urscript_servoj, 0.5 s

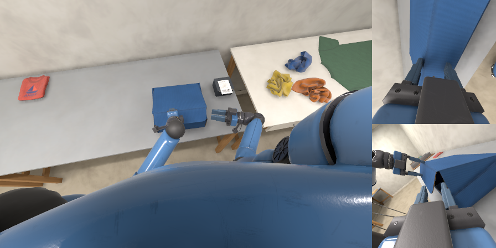R joints 41 1 76 80 -106 -85, 426 -235 1003, 39 92 -10, 85 -39 -35, 36. L joints -45 -4 110 -28 -76 -46, 456 -17 1016, 66 -1 -75, -75 1 -66, 57. Torso joints 832. Base. Camera 87 -12 1734, 39 -8 -92, -20 -98 0
servoj([0.7115, 0.0165, 1.3227, 1.3964, -1.8504, -1.4780]) # right
rq_move(156) # right
servoj([-0.7872, -0.0734, 1.9264, -0.4915, -1.3273, -0.8087]) # left
rq_move(101) # left
set_torso([0.832])
set_base([0.000, 0.000, 0.0000])

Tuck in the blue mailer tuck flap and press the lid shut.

servoj([0.7125, 0.0955, 1.3714, 1.3078, -1.8808, -1.4526]) # right
rq_move(173) # right
servoj([-0.7862, -0.0719, 1.9224, -0.4927, -1.3240, -0.8076]) # left
set_base([0.000, 0.000, -0.0001])
